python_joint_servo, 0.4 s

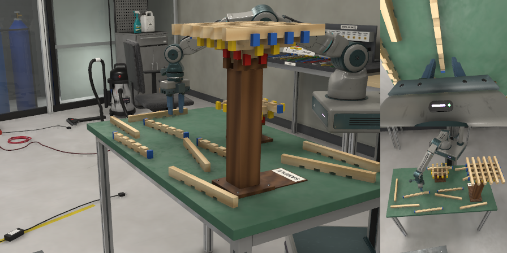R joints -16 63 -20 56 21 64 46, 734 84 879, 0 1 -100, -75 -66 0, 40. Torso joints 529. Base. Camera 537 1863 1293, 8 -96 -26, -100 -8 -1
arm.servo_j([-0.280, 1.093, -0.356, 0.981, 0.358, 1.123, 0.796])
arm.gripper.move(0.040)
torso.move(0.529)
base.move(0.000, 0.000, 0.000)

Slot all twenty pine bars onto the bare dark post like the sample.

arm.servo_j([-0.250, 1.176, -0.345, 0.867, 0.361, 1.138, 0.792])
